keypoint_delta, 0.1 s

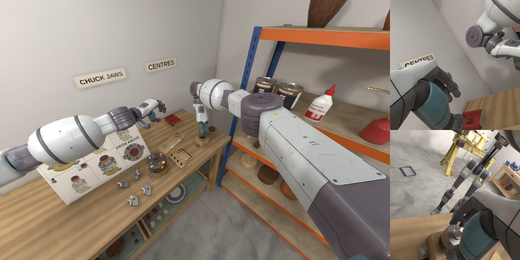R 47 536 625, 0 100 -1, 4 -1 -100, 41, tips 22 28 153, 34 89 154, 9 89 154. L -202 422 632, 19 82 54, -27 57 -78, 36, tips 21 -30 153, 34 -87 154, 8 -87 154. Base. Head 2 40. Camera 644, 0 65 76, 100 0 0

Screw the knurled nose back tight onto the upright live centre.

R501500500521500481479500519t503531492i498484497m499483495 L500500500t500501501i500501500 B500500500
